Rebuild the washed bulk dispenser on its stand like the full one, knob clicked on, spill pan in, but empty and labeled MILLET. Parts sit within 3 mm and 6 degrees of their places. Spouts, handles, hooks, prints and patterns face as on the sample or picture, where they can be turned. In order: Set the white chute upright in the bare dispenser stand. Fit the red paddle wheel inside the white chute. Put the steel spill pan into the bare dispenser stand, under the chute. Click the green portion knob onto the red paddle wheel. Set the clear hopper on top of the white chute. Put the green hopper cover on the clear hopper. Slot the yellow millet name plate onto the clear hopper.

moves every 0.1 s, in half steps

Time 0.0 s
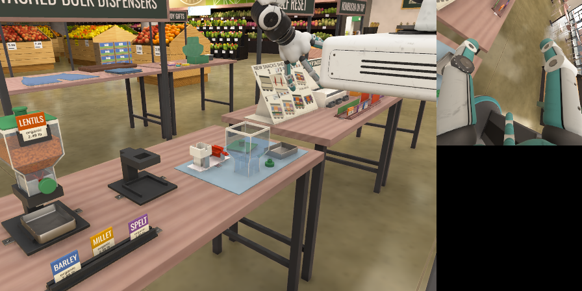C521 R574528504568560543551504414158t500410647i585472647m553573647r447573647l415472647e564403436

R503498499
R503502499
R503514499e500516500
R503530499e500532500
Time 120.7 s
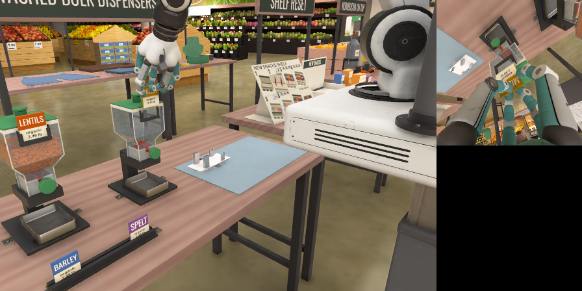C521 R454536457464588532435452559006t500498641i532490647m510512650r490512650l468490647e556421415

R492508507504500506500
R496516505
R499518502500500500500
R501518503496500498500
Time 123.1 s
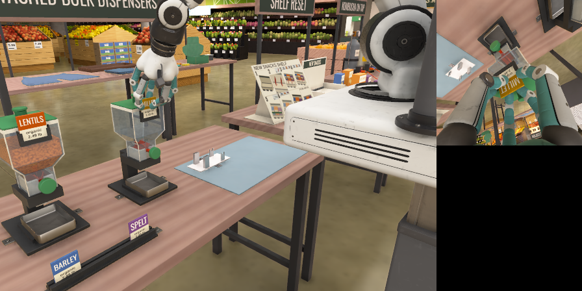C521 R452545459465589530434454559024t500484647i532490647m513518647r487518647l468490647e549424418

Rm500500499
hold
hold
hold
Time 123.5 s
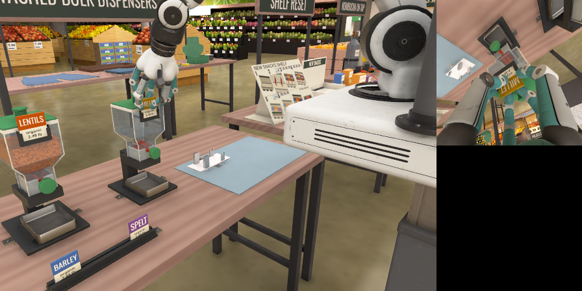C521 R452545459465589530434454559024t500484647i532490647m513518646r487518647l468490647e549424418

hold
R509476495t500491500i492503500m501502500r498502500l509503500
R516452490t500488500i495502500m504505500r496505500l506502500
R527442479t500486500i499500500m505508501r495507500l501500500
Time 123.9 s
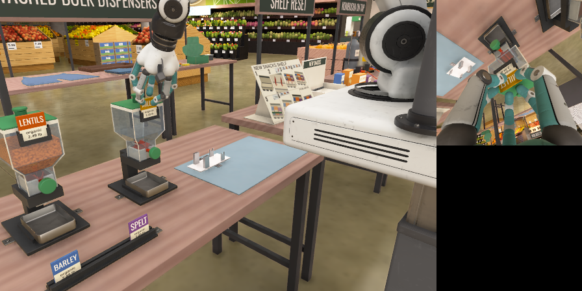C521 R453540458465589530434454559031t500477647i527491647m514519646r486520647l473491647e553422416

R537446471t500488500i506498500m507509501r494509500l494498500
R543448464498500499500t500489500i509497500m507509500r493509500l490497500
R548452462496500498500t500489500i511497500m507509500r493510500l489496500
R552454458493498497500t500489500i511496500m507510500r493510500l489496500
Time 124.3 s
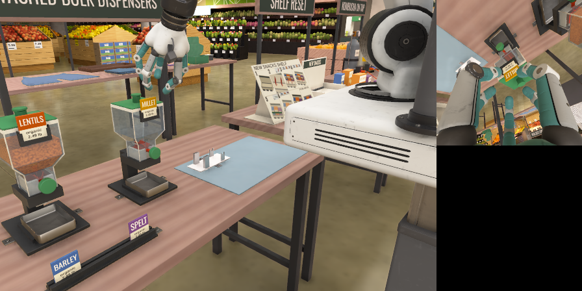C521 R461529450465589529434454560059t500462647i535489647m522530647r478530647l464489647e567418412

R557454456490498498500t500489500i511496500m507510500r493510500l489496500
R558458454488498497500t500489500i511496500m507510500r493510500l489496500
R557466456486498496500t500489500i511496500m507510500r493509500l489496500
R550472461487498494500t500489500i511496500m507509500r493509500l489497500
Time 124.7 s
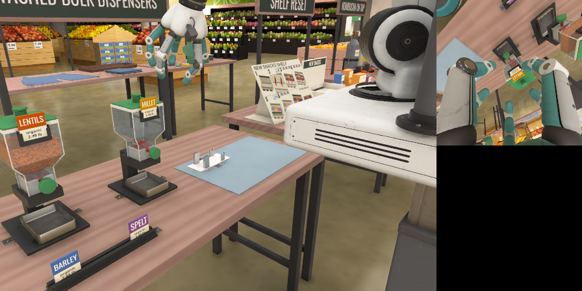C521 R473521440466592522432460562087t500448647i548484647m530542647r470542647l451484647e583416407

R542476466489500495500i509497500m505507500r495507500l492498500
R531482475491500496500
R523488484493500497500
R514494493
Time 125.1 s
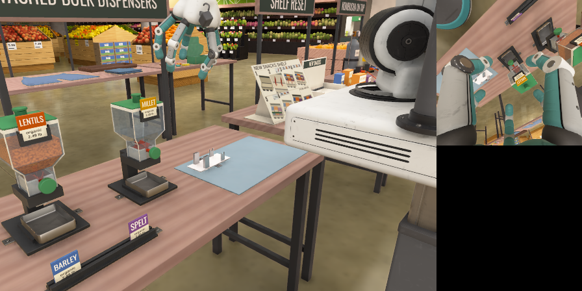C521 R480517434469594515431466564103t500441647i557481647m535548647r465548647l444482647e591416406

R507498499498500499500
hold
hold
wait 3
R501500503
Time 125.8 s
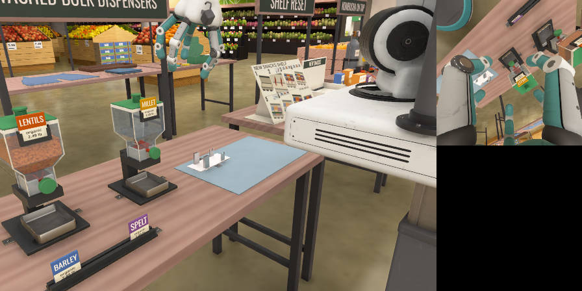C521 R481517434469594515431467565103t500441647i557481647m535548647r465548647l444482647e591416406

hold
hold
R502498501
hold
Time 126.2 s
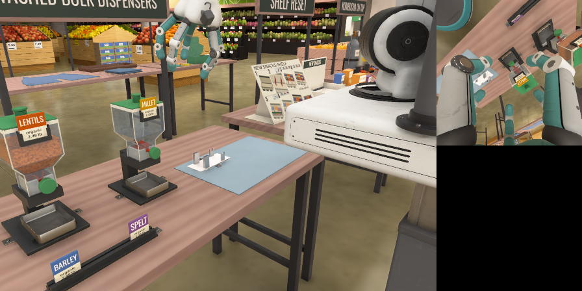C521 R481517434469594515431467565103t500441647i557481647m535548647r465548647l444482647e591416406

hold
hold
hold
hold
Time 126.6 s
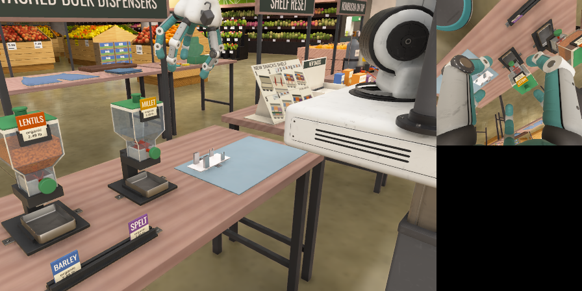C521 R481517434469594515431467565103t500441647i557481647m535548647r465548647l444482647e591416406

done
